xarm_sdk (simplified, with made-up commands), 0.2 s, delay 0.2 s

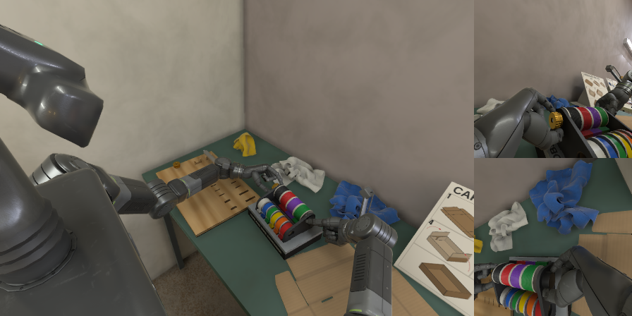R 564 24 96, -29 87 -40, 68 -10 -72, 22, tips 13 20 125, 15 69 125, 7 45 63, -10 43 56, -22 42 51. L 585 219 98, 11 -89 -44, -87 13 -48, 20, tips 15 -22 124, 15 -70 126, 7 -45 63, -10 -42 56, -22 -41 51. Base. Camera 71 -235 741, 48 64 -60, 79 -61 -3
right.set_servo_cartesian([563.5, 23.9, 96.5, -118.9, -34.3, 36.0])
right.set_gripper_position(191)
right.move_thumb(13.3, 20.2, 124.8)
right.move_index(14.9, 68.5, 125.0)
right.move_middle(6.7, 44.9, 62.6)
right.move_ring(-10.0, 43.2, 55.7)
right.move_little(-22.0, 42.1, 50.6)
left.set_servo_cartesian([584.7, 218.8, 98.5, -132.8, -49.2, -137.7])
left.set_gripper_position(181)
left.move_thumb(14.9, -22.1, 124.1)
left.move_index(15.0, -70.3, 126.0)
left.move_middle(6.9, -44.8, 62.8)
left.move_ring(-9.7, -41.7, 56.1)
left.move_little(-21.8, -41.2, 51.3)
base.move(0.0, 0.0, 0.0)

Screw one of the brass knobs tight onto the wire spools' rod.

right.set_servo_cartesian([560.3, 25.4, 98.3, -179.0, -54.9, 80.7])
right.set_gripper_position(214)
right.move_thumb(14.2, 19.4, 124.0)
right.move_index(14.9, 72.5, 124.9)
right.move_middle(6.7, 43.4, 68.6)
right.move_ring(-10.0, 41.7, 59.7)
right.move_little(-21.5, 40.6, 53.6)
left.set_servo_cartesian([586.9, 218.2, 98.0, -202.9, -58.0, -78.6])
left.set_gripper_position(210)
left.move_thumb(15.0, -20.2, 124.1)
left.move_index(15.0, -73.8, 125.7)
left.move_middle(6.9, -43.8, 68.3)
left.move_ring(-9.7, -41.2, 59.6)
left.move_little(-21.3, -39.7, 54.3)
